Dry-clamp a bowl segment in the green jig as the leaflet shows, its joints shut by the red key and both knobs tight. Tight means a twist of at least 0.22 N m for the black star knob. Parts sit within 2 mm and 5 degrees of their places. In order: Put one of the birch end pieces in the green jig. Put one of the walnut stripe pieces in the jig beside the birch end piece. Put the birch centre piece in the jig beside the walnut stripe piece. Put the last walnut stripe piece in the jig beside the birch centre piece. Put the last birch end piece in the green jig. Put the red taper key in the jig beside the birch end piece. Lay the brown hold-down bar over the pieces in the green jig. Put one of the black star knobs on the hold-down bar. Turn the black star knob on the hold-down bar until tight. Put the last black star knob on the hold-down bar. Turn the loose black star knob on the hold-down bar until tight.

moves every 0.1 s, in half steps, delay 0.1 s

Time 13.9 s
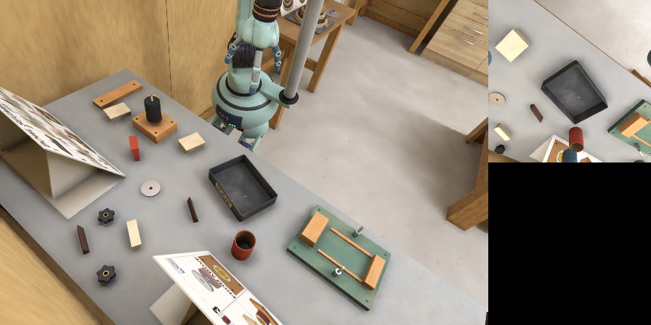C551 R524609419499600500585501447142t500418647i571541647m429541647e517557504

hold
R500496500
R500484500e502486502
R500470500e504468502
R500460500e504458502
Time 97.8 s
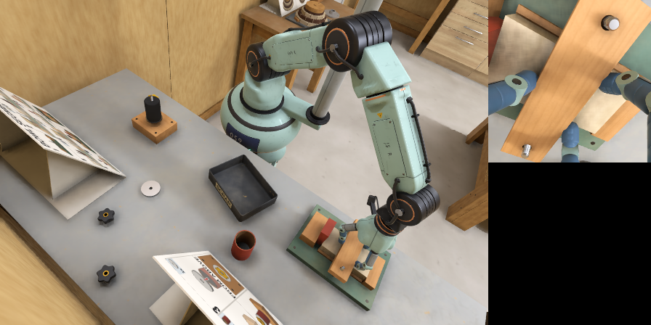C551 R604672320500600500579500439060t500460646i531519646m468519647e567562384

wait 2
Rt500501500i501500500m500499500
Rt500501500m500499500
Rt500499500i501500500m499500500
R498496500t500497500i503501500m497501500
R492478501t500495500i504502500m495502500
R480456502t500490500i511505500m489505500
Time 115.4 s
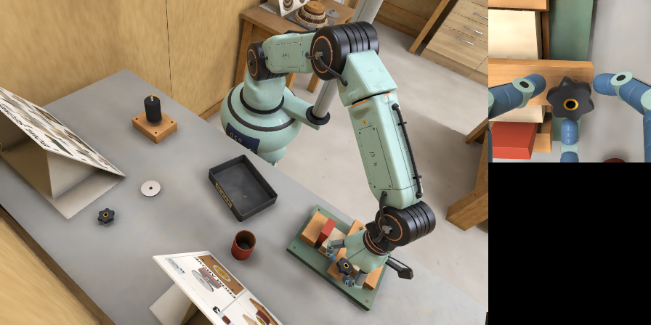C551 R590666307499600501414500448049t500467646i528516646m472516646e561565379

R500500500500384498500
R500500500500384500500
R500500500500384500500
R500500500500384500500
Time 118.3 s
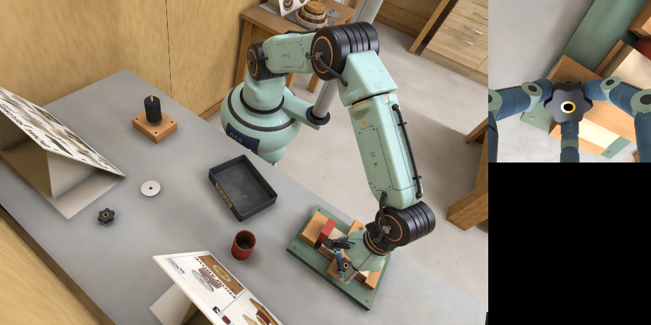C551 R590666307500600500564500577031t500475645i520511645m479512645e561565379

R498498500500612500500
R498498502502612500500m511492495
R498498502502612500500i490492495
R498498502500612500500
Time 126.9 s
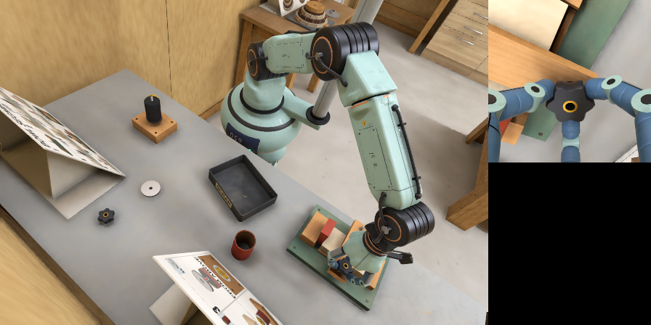C551 R590667307500600500427500432031t500477646i521511646m480513646e561565379

R498500502502612500500
R498500502500612502500
R498500502500614502500
R498500504500612500500
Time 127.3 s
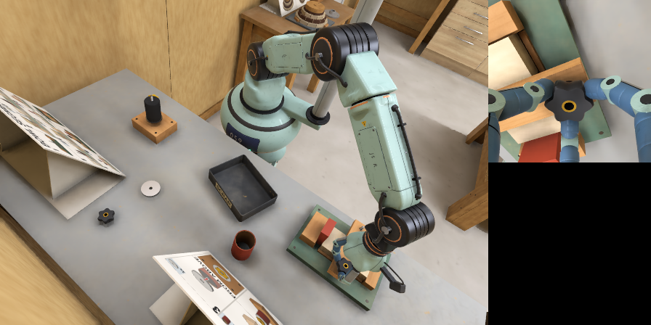C551 R590667307500600500401499510031t500476646i520511646m480512646e561566379

R498500502500614500500
R498500502502606500500
R500500502502566500500
hold
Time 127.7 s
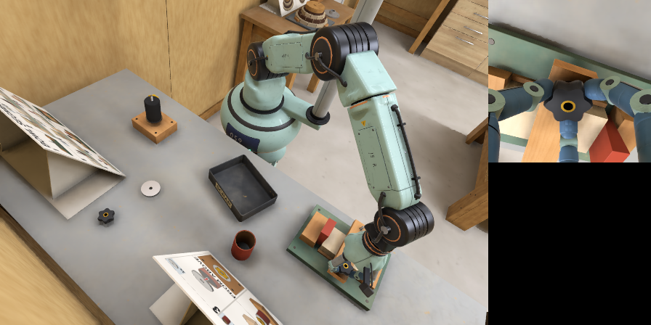C551 R590667307500600501437500578031t500476646i520511645m479511646e560566379

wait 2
Rt500506498i494498498m506496497
Rt500499500i499500500m501500500
Rt500498500i502501500m498501500
R500500502500498500500t500496500i504502500m496502500
R500500502500496500500t500493500i507504500m493504500
R500500500500494500500t500492500i507505501m494504500
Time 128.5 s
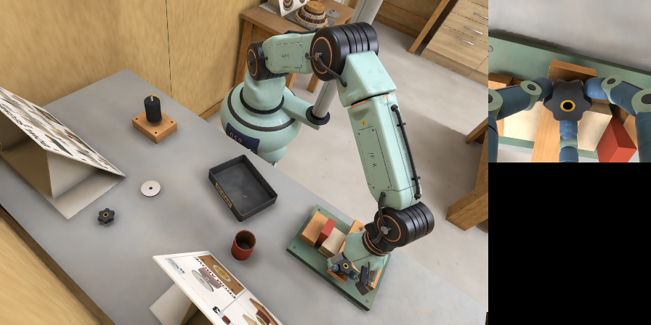C551 R590667307500600501440499580035t500473647i522512646m477512646e560566379

R500500500500486500500t500496500
R500500500500470500500m498502500
R500500500500436500500
R500500500500404500500
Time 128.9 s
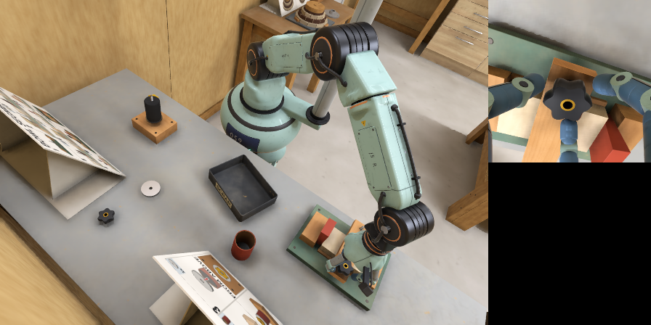C551 R590667307500600501426499567050t500467647i528516647m471516646e561566379

R500500500500388500500
R500500500500386498500
R500500500500386498500
R500500498498384500500
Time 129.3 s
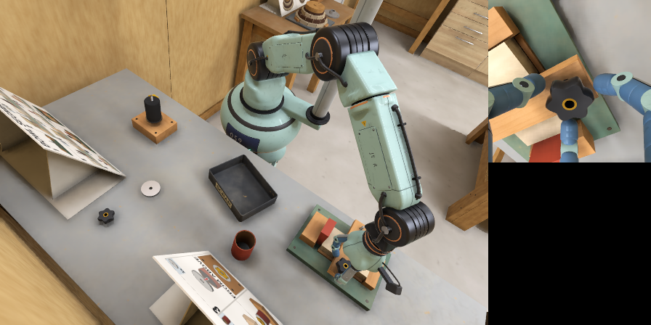C551 R590667307500600501400500490050t500467647i529517647m471516646e560566379

R500500500498384500500
R500500500500386500500
R500500500500384500500
R500500500500384500500
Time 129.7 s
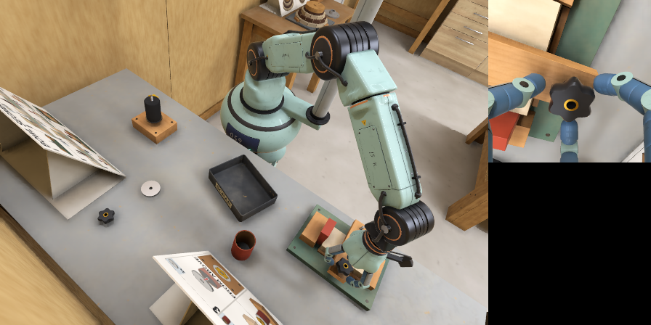C551 R590666307500600500435500424050t500467647i529517647m471516646e561565379

R500500500500384500500
R500500500500386500500
R500500500500386500500
R500500500500384500500
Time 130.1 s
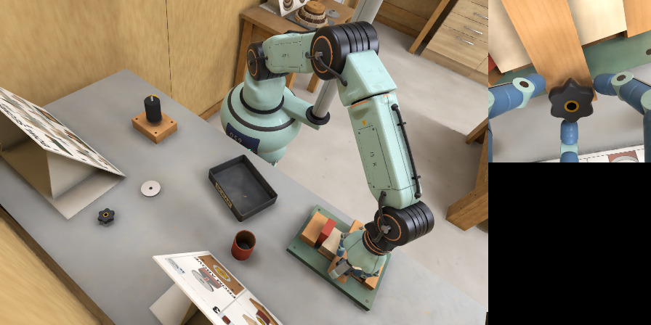C551 R590667307500600500517500401050t500467647i529517647m471516646e560565379

R500500500500384500500
R500500500500384500500
R500500500500384500500
R500500500500384500500
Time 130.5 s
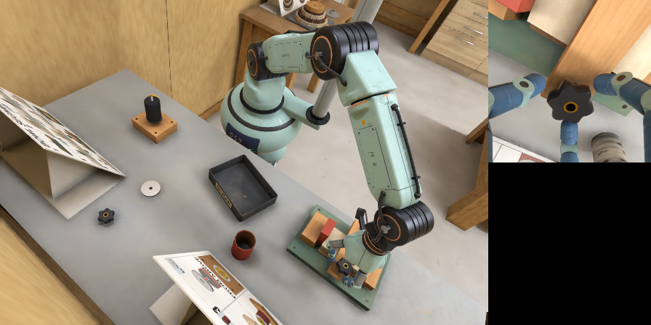C551 R590666307500600500592500460050t500467647i529517647m471516646e560565379

R500500500500386500500
R500500500500384500500
R500500500500386500500
R500500500498386500500
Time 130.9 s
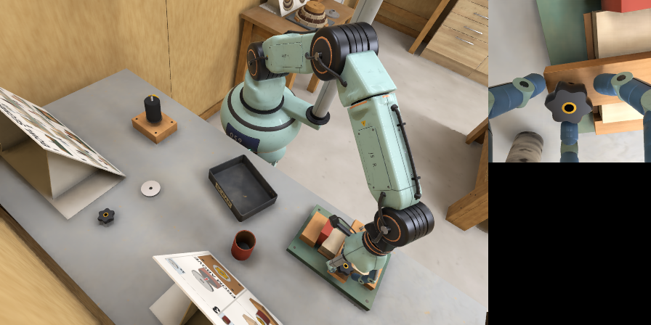C551 R590666307500600501594500535050t500467647i529517647m471516646e560566379

R500500500498384500500
R500500500500392500500
R500500500500434500500
R500500500
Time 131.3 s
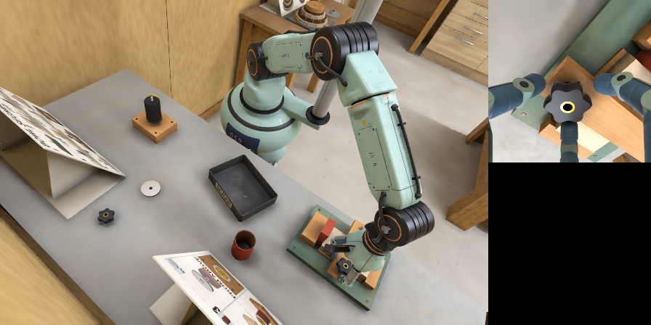C551 R590666307500600501536499593050t500467647i529517647m471516646e561566379

hold
R500500500500500500500
hold
Rt500506500i495497500m505498500
R500500500500504500500t500512500i490494500m510495500
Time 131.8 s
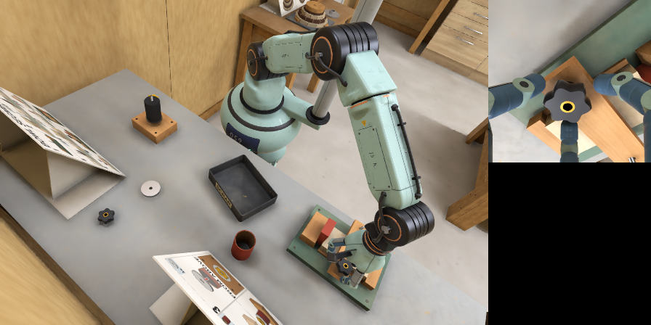C551 R590666307500600501526500596050t500467647i529517647m471516646e561565379

R500500500500506500500t500512500i490494500m510494500
R500500500500512500500t500501499i498499499m502499499
R500500502500518500500t500503498i497498498m505497497
R500502502500532500500t500507496i492496495m510494495
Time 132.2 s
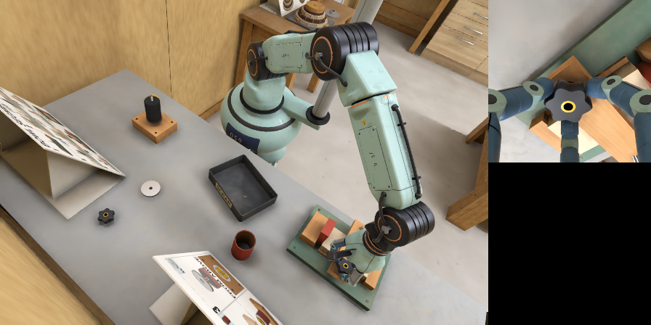C551 R590666307500600500533500594036t500474647i522512647m477514647e561565379

R500500500500548500500t500507497m509495496
R498500500500574500500t500505498i495497498m505497498
R498498500500598500500t500505498i495497498m505496498
R498498500502610500500i494496498m506495498
